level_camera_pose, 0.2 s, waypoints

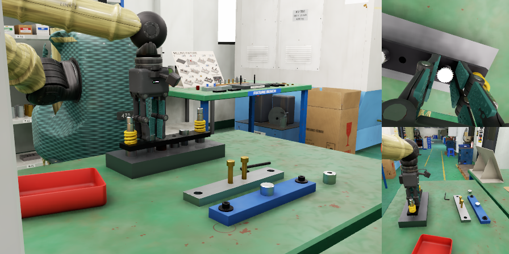R -97 188 904, 0 100 0, -77 0 -63, 29. Base. Camera 1125, 0 19 98, 100 0 0
R476547476500600500423500437029 B500500500

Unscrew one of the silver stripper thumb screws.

R476547476500600500403500474037
